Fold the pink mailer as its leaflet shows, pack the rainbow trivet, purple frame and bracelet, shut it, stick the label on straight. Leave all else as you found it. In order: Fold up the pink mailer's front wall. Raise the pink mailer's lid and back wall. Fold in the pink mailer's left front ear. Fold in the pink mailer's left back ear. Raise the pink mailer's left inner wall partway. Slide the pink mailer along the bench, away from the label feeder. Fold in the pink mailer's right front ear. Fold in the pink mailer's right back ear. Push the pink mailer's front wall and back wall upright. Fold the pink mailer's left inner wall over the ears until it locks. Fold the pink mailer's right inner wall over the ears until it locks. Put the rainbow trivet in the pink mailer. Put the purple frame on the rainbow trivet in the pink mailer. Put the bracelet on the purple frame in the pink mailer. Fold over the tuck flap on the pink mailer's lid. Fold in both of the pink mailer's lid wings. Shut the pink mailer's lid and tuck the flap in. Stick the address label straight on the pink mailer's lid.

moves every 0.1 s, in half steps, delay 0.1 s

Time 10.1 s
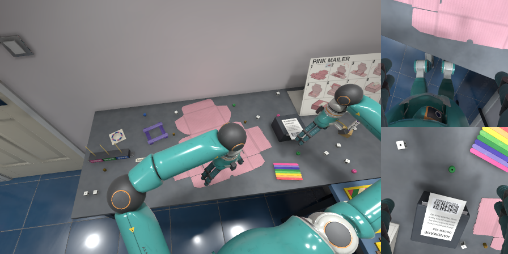C556 R623675356499600501410500456126t500425646i512574647m488574647e664641300 L521661312500600501590500544126t500575645i512426647m488426647e454618281

hold
R500496500 L500496500
R500486500e501502506 L500486500e501500506
R500474500e501496508 L502474498e501494508
R500464500502500500500e501484508 L500466500e503482506
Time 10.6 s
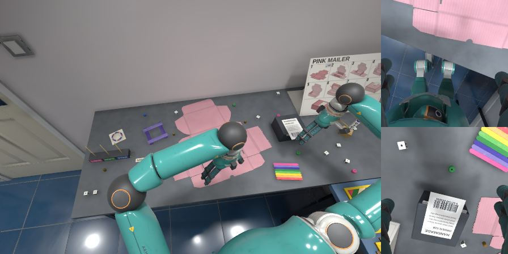C556 R623672356499600501410500456126t500425646i512574647m488574647e664641301 L522658311500600501590500544126t500575645i512426647m488426647e455617282

R502456498e499476506 L500456500e504472501
R500448498e497472509 L502448498502500502500e506466499
R500450500500500500500e497470509 L500452498e506466499
R500450502e499464504 L500452500e506462497
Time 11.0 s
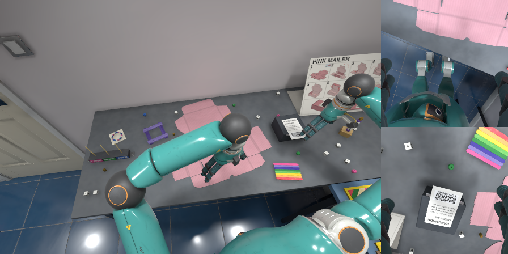C556 R623662356499600502410500456126t500425646i512574647m488574647e664635302 L522647311499600502590500544126t500575645i512426647m488426647e456610282

R502454500e500460500 L500456500e503462495
R500456498e500458498 L500456500e503460493
R500460498502500500500e501458496 L500458500e503460493
R500454500e501456496 L502454498e505456491
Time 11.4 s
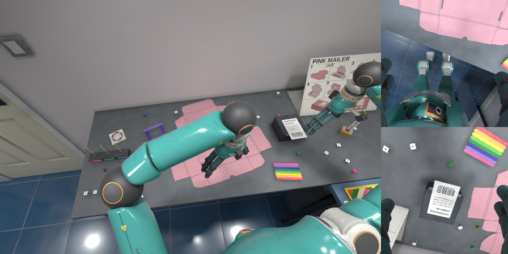C556 R623652356499600502410500456126t500425646i512574647m488574647e664626302 L521637311499600502590500544126t500575645i512426647m488426647e457601281

R500452500e501452496 L502454498502500500500e504454489
R502456500e501448494 L500456500e504456487
R500458500e503448491 L500458500e506456487
R500458498500500500500e502444489 L500458498e507456484
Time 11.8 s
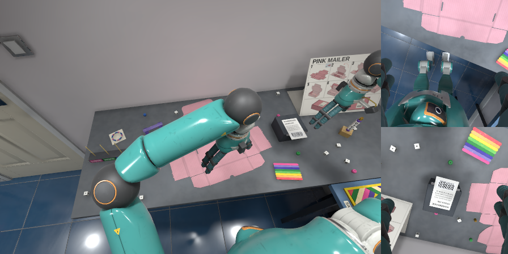C556 R623643356499600502410500456126t500425646i512574647m488574647e664618302 L522628311499600502590500544126t500575645i512426647m488426647e458594279

R502454498e502440487 L502456498e509454482
R502460498e501440486 L500460500e511456482
R500462500e500438486 L500464502e511460480
R500468502e497434484 L498470502e511466480
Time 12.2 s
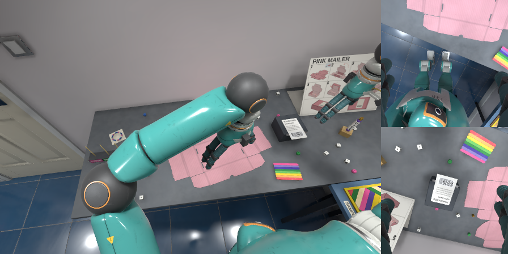C556 R623634355499600502410500455126t500425646i512574647m488574647e664605299 L522619311499600502590500544126t500575645i512426647m488426647e459584275

R500476502e497428480 L498478502e512470478
R500490502498500498500e493432481 L497490505498500498500e511482480
R499500504 L497502505e505498493
R499506504 L497508505498500498500
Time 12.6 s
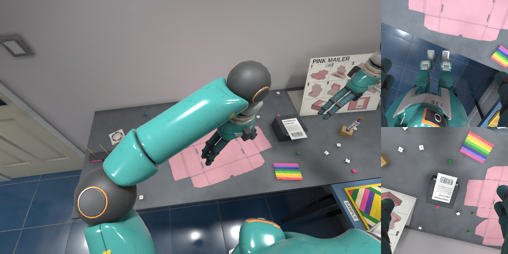C556 R623629356499600501410500455126t500425646i512574647m488574647e663590295 L522615311499600501590500544126t500575645i512426647m488426647e462577270

hold
hold
hold
R500496498500500500500 E502502
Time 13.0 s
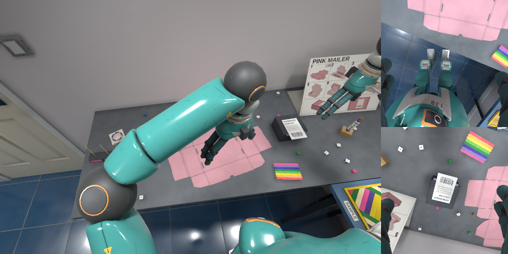C556 R623630356499600501410500455126t500425646i512574647m488574647e662589296 L521616312500600501590500544126t500575645i512426647m488426647e462579271

R500498500 E519515
E549539
E582565
E605583
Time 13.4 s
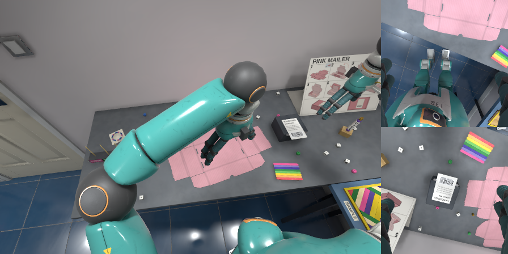C556 R623630356500600500410500456126t500425646i512574647m488574647e662589296 L521616312500600501590500544126t500575645i512426647m488426647e462579271

E611588
E597577
L500500500 E565552
hold
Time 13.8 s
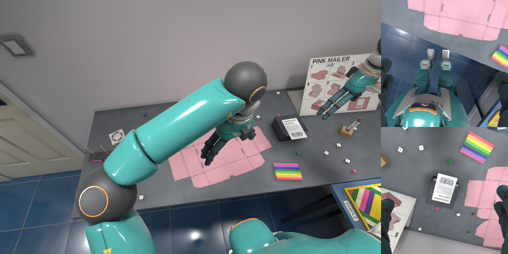C556 R623630356500600501410500455126t500425646i512574647m488574647e662589296 L521616312500600501590500544126t500575645i512426647m488426647e462579271

hold
hold
hold
hold
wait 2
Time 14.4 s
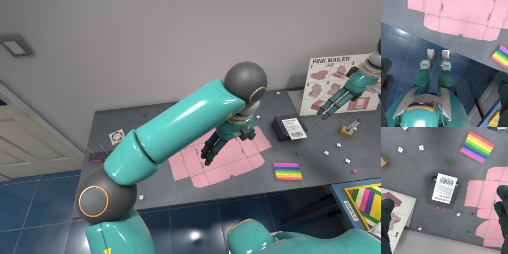C556 R623630356500600501410500455126t500425646i512574647m488574647e662589296 L521616312500600501590500544126t500575645i512426647m488426647e462579271

L503498499
L505500498499502497500
L513504495497504492500
L520506492494506486500e494504499
L527506491493508479500e490504497
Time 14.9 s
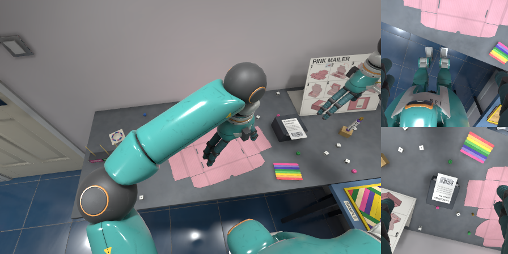C556 R623630356500600501410500456126t500425646i512574647m488574647e662589296 L524617311506600498591496541126t500575645i512426647m488426647e461579271

L533504487493510474500e486508497
L541504485493512470500e485512499
L546500483491510464500e483514498
L552492481490510457500e479516496
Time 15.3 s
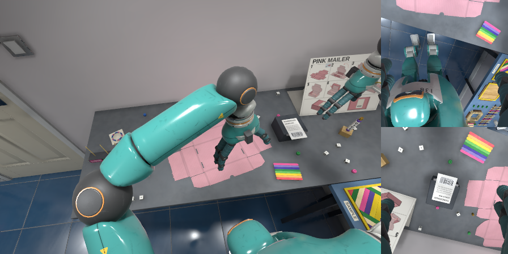C556 R623630356500600501410500456126t500425646i512574647m488574647e662589296 L532617308524597492591480535126t500575645i512426647m488426647e459581271

L555486480490510453500e478520496
L556478481490508448500e475522496
L558464486490504444500e474522494
L555456492488498438500e471526495
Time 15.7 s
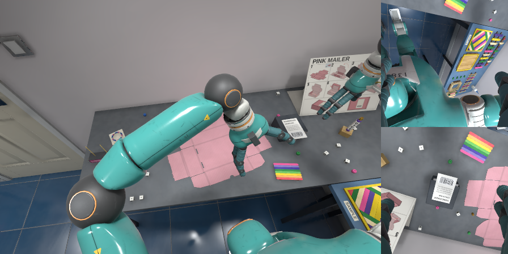C556 R623630356500600501410500455126t500425646i512574647m488574647e662589296 L546612303560578482578447533126t500575645i512426647m488426647e453586270

L548442497489494437500e470526492
L538436510487488436500e470532492
L529426523488482434500e470530489
L514424538487474436500e468532488
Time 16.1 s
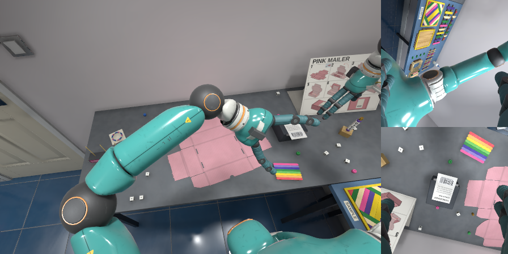C556 R623630356499600501410500455126t500425646i512574647m488574647e662589295 L556597305591539483542420543126t500575645i512426647m488426647e447591268

L498428557484466438500e468536488
L480432572482458442500e470534485
L462446586479452447500e469534482
L445468598476446454500e469536482
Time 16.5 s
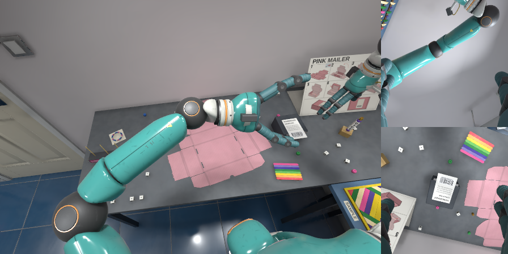C556 R623630356499600501410500455126t500425646i512574647m488574647e662589295 L554583318600501506497418557126t500575645i512426647m488426647e442597266

L427494607469442463500e469538482
L413520607465440471500e470534479
L405550602461440480500e471534477
L399582591454442488500e471534477
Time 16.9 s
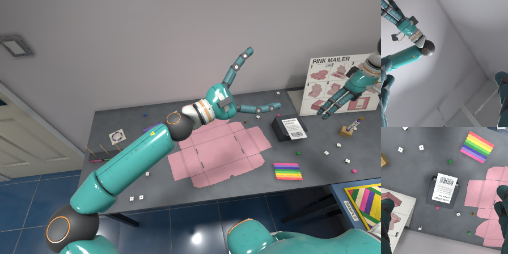C556 R623630356499600501410500455126t500425646i512574647m488574647e662589295 L535584344582484554448442562126t500575645i512426647m488426647e434606260

L394610574446444496500e472534475
L396632551443450503500e475530474
L403648525439456510500e478528473
L411662500435462514500e478526476
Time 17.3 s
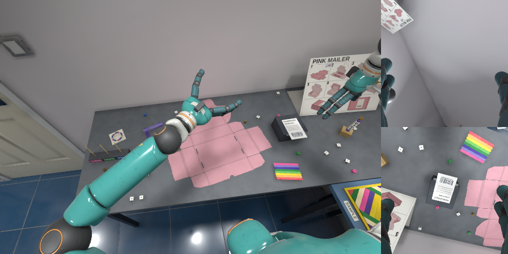C556 R623630356500600501410500455126t500425646i512574647m488574647e662589295 L511613357556514582425466557126t500575645i512426647m488426647e428613254

L419656478433470514500e484518479
L423640471428468509500e489504486
L427614468428462502500
L427594466430456497500
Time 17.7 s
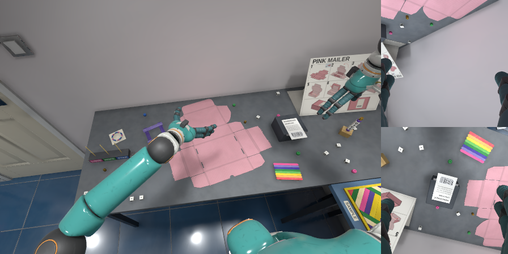C556 R623630356499600501410500455126t500425646i512574647m488574647e662589295 L496642353536553576415486550126t500575645i512426647m488426647e426615251

L430572461433454496500
L435558455436454497500e509468509
L444546447444456501500e509466509
L450534444450460502500e507474508
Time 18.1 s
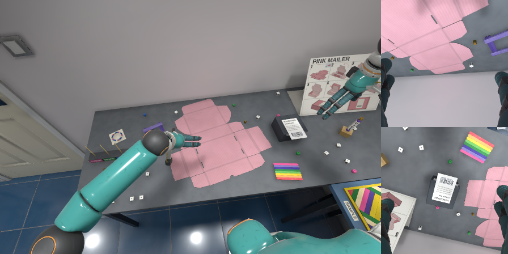C556 R623630356500600501410500455126t500425646i512574647m488574647e662589295 L479659341514587548402508516126t500575645i512426647m488426647e427609252

L457524443452464503500e507480508
L462514446456468503500e508480506
L469506449462472504500e506482505
L476502454469474505500e505484503
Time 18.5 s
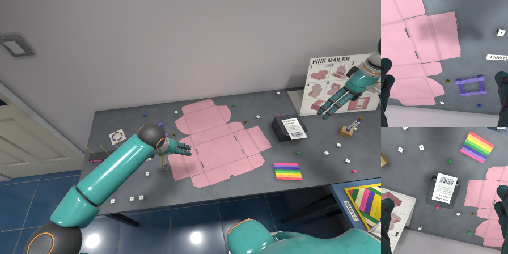C556 R623630356499600501410500455126t500425646i512574647m488574647e662589296 L471663330505597523401507491126t500575645i512426647m488426647e428606253

L481500462474478503500e504488504
L485496468479484503500
L487500471481488502500
L491496482487492503500
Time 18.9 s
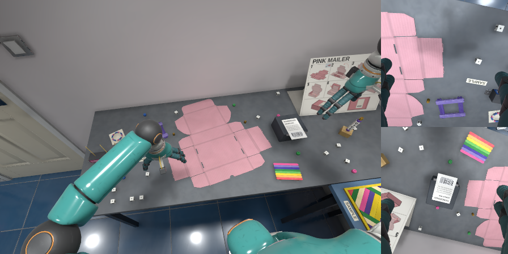C556 R623630356500600501410500456126t500425646i512574647m488574647e662589296 L467663321501600503403502474126t500575645i512426647m488426647e429603254

L496496489493494501500
L500498496
hold
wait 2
R496502500499500502500
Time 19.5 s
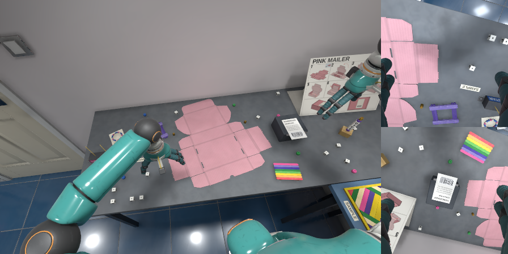C556 R623630356500600501410500456126t500425646i512574647m488574647e662589296 L466662319500600500404500471126t500575645i512426647m488426647e429603254

R489504499500496504500
R482508500500490509500
R475510501502486514500
R467512499502482519500
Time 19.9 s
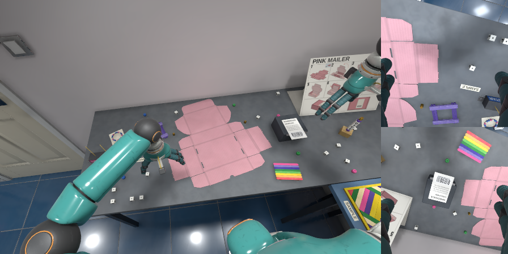C556 R620631356495600500413496451126t500425646i512574647m488574647e663590295 L466662319500600500404500472126t500575645i512426647m488426647e429603254

R456514498502478523500
R448514497502476528500
R441512497504474533500
R435510497506472537500
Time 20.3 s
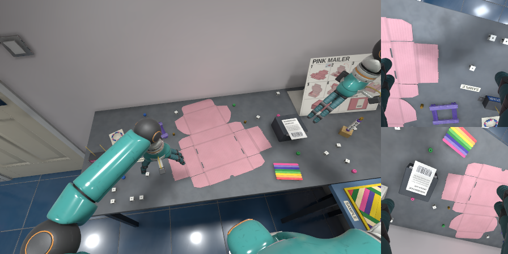C556 R609634356476597500424481437126t500425646i512574647m488574647e663591295 L466662319500600500404500472126t500575645i512426647m488426647e429603254

R428506496509472540500
R422502495511474546500
R419494496515474550500e513522500
R418488499516478553500e513526502
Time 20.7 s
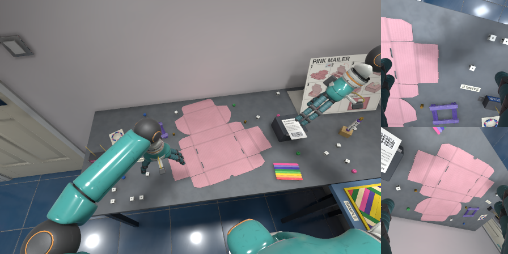C556 R595635355451587499444468424126t500425646i512574647m488574647e664592295 L466662319500600500404500472126t500575645i512426647m488426647e429603254

R418480504520482555500
R422474508522490555500
R428470514522496555500
R436468522522504554500
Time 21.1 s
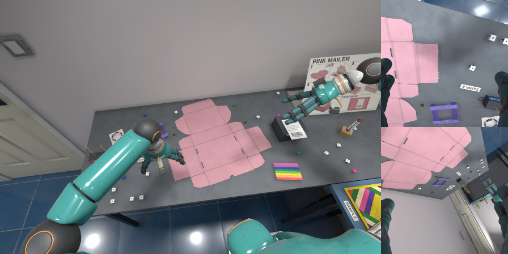C556 R574629356418557502471462412126t500425646i512574647m488574647e666598295 L466662319500600500404500472126t500575645i512426647m488426647e429603254

R446470533524514550500
R458476544522522545500e505534507
R471486550519528538500e503528508
R483504556515536528500e503528508
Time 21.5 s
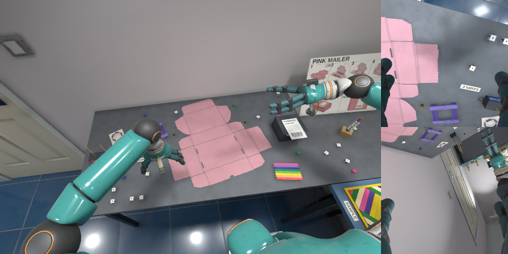C556 R563622363405528517475468409126t500425646i512574647m488574647e667603296 L466662319500600500404500472126t500575645i512426647m488426647e429603254

R493524559509540518500e498526513
R501548556504544506500e497528514
R507572553498544495500e495530515
R509586540493540483500
